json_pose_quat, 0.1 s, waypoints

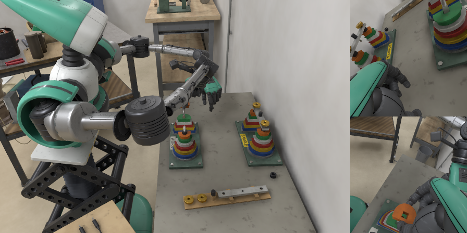R 424 66 973, -30 -7 -95, -1 100 -8, 15, tips 16 26 124, 15 67 125, 7 45 65, -10 42 58, -21 41 53. L 528 200 874, -1 -1 -100, -36 93 -1, 28, tips 15 -17 124, 15 -77 126, 6 -43 74, -10 -40 66, -22 -39 59. Base. Camera 423 -850 1531, -3 83 -56, 100 1 -5
{"right": {"position": [0.424, 0.066, 0.973], "rotation": [0.154, -0.003, -0.987, 0.038], "gripper": 0.015, "thumb": [0.016, 0.026, 0.124], "index": [0.015, 0.067, 0.125], "middle": [0.007, 0.045, 0.065], "ring": [-0.010, 0.042, 0.058], "little": [-0.021, 0.041, 0.053]}, "left": {"position": [0.528, 0.200, 0.874], "rotation": [0.004, 0.186, -0.983, 0.005], "gripper": 0.028, "thumb": [0.015, -0.017, 0.124], "index": [0.015, -0.077, 0.126], "middle": [0.006, -0.043, 0.074], "ring": [-0.010, -0.040, 0.066], "little": [-0.022, -0.039, 0.059]}, "base": [0.000, 0.000, 0.000]}

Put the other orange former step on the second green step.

{"right": {"position": [0.424, 0.065, 0.952], "rotation": [0.155, -0.003, -0.987, 0.035], "gripper": 0.000, "thumb": [0.016, 0.030, 0.123], "index": [0.016, 0.063, 0.124], "middle": [0.007, 0.045, 0.064], "ring": [-0.010, 0.043, 0.057]}, "left": {"rotation": [0.005, 0.181, -0.983, 0.008], "middle": [0.006, -0.043, 0.073], "little": [-0.021, -0.039, 0.058]}}
